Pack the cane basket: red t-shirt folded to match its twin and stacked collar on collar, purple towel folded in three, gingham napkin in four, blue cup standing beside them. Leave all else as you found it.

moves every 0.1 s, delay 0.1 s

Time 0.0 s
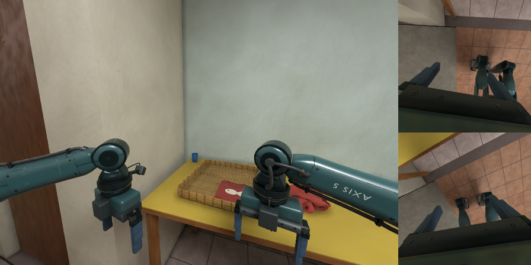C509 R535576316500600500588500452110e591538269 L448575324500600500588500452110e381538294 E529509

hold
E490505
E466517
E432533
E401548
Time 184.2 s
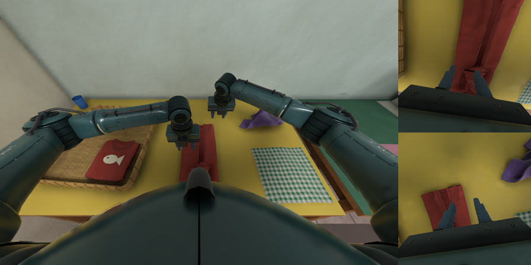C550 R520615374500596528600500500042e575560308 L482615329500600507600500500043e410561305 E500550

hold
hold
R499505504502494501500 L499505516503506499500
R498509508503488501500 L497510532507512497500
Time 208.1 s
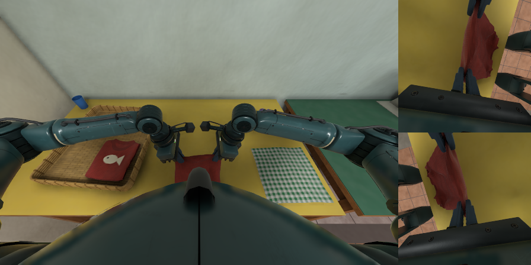C550 R511611314473596499500501600007e599562295 L479611314527596499500499400007e392556295 E500550

R500473492 L499474492
R500473493 L500473493
R500474492 L499473492
R500473494501500500500e499484506 L499473494
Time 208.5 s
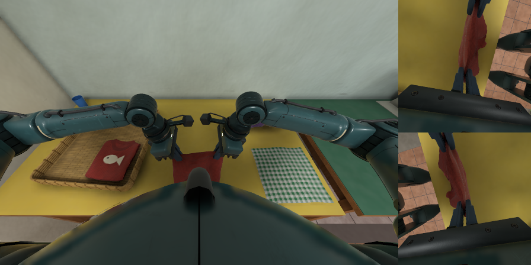C550 R511599311473596499500501600007e599558297 L479599311528596499500499400007e391552296 E500550

R499473502503500500500 L498474502502500501500
R498473511504500500500 L497474511505500501500
R497473515505500500500 L497473516506500500500
R497473516506500500500 L497473517505500500500
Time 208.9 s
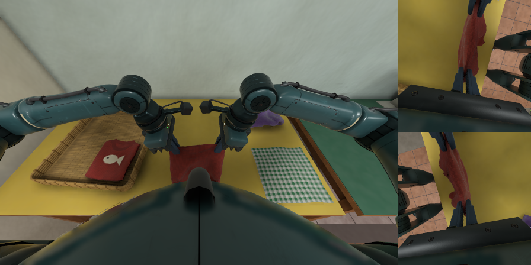C550 R511589312473596503500497600007e598553299 L479589312527596503500503400007e391547297 E500550

R497472516506500500500 L497473517506500500500
R498472516506500499500 L497473516506500500500
R497472516506500500500 L497473516506500500500
R497475515505500500500 L497475515505500500500
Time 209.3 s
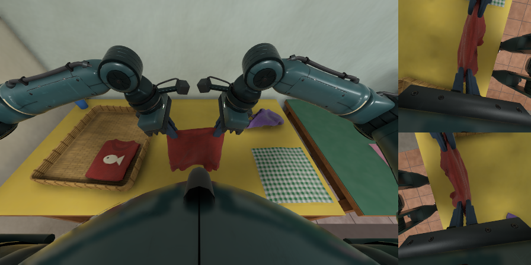C550 R509575320473596512500487599007e595545303 L477575320528595512500512401007e391540298 E500550

R499484509503500500500 L498484509504500500500
R500494504
hold
R500500500
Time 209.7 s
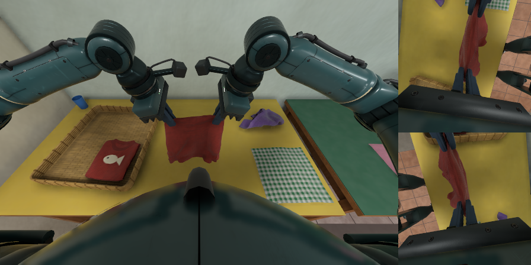C550 R509570323473595516500484599007e594542304 L477570323528595516500517401007e391538298 E500550

hold
hold
hold
hold
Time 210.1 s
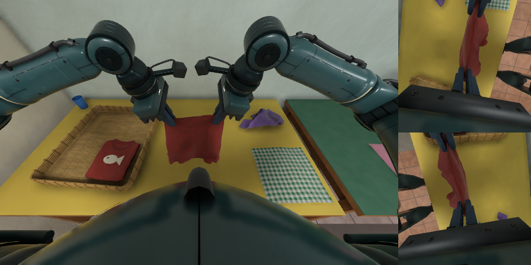C550 R509570323473595516500484599007e594542304 L477570323528595516500517401007e391538298 E500550

hold
hold
hold
hold
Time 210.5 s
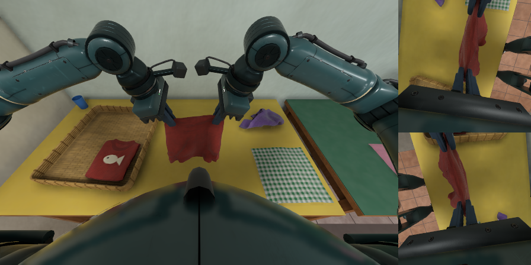C550 R509570323473595516500484599007e594542304 L477570323528595516500517401007e391538298 E500550

hold
hold
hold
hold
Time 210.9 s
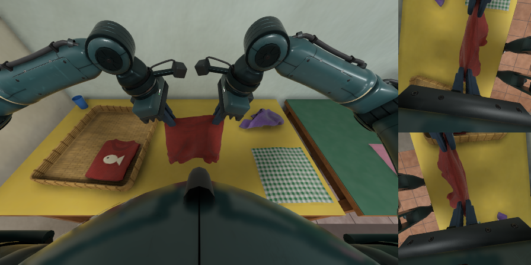C550 R509570323473595516500484599007e594542304 L477570323528595516500517401007e391538298 E500550

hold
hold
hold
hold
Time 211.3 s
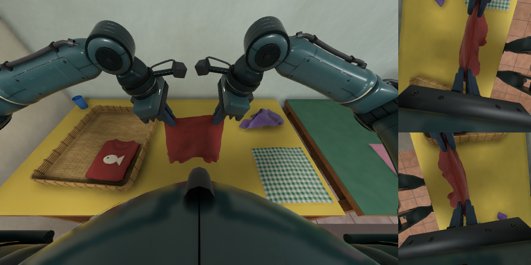C550 R509570323473595516500484599007e594542304 L477570323528595516500517401007e391538298 E500550

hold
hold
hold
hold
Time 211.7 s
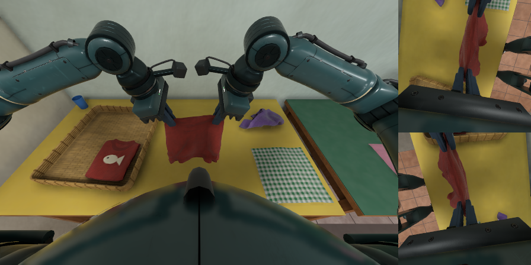C550 R509570323473595516500484599007e594542304 L477570323528595516500517401007e391538298 E500550

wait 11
B500502500
B500505500
B500509499
B499513499
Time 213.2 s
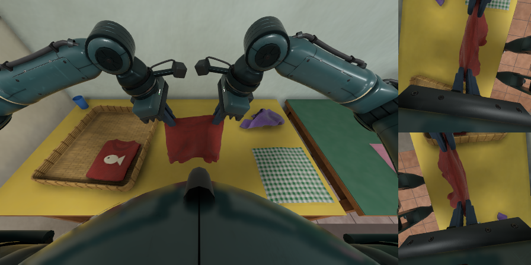C550 R509570323473595516500484599007e594542304 L477570323528595516500517401007e391538298 E500550

B499516498
B499520498
B499523498
L499500501 B499526498
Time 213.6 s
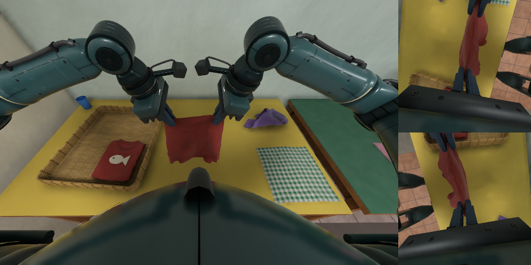C550 R509570323473595516500484599007e595542304 L476570323528595516500517401007e392538298 E500550

B499528497
B499531497
B499533497
B499535497
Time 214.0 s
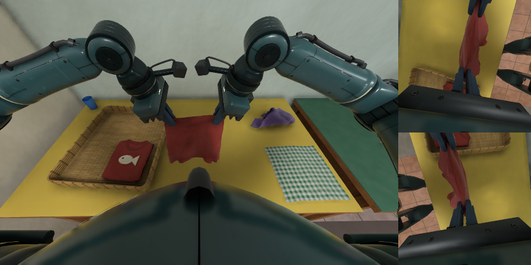C550 R509570323473595516500484599007e594542304 L476570323528595516500517401007e391538298 E500550

B499536497
B499538496
B499539496
B499540496
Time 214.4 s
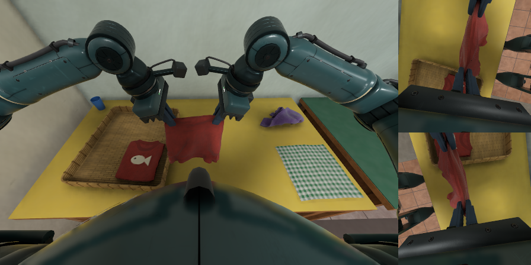C550 R509570323473595516500484599007e594542304 L477570323528595516500517401007e391538298 E500550

B499539497
B498539496
B498538496
B499538496
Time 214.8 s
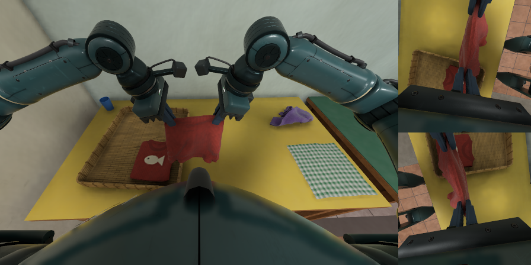C550 R509570323473595516500484599007e596542305 L477570323528595516500517401007e393538298 E500550

B499537497
B499535497
B499533497
B499531497
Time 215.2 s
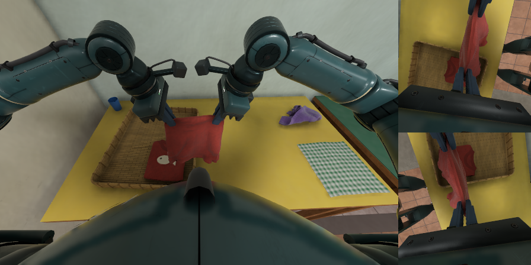C550 R509570323473595516500484599007e596542304 L477570323528595516500517401007e393538298 E500550

B499528498
B499526498
B499522498
B499519498
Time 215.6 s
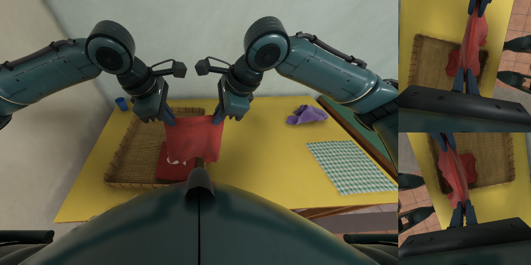C550 R509570323473595516500484599007e594542304 L477570323528595516500517401007e392538298 E500550

B499516498
B500513499
B500509499
B500505500
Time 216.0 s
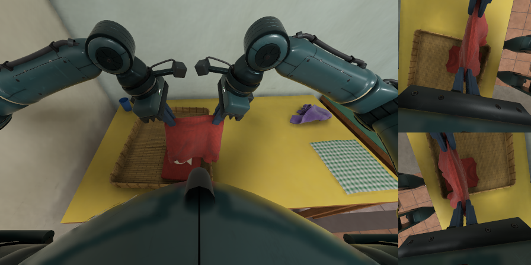C550 R509570323473595516500484599007e594542304 L477570323528595516500517401007e392538298 E500550

hold
hold
hold
hold
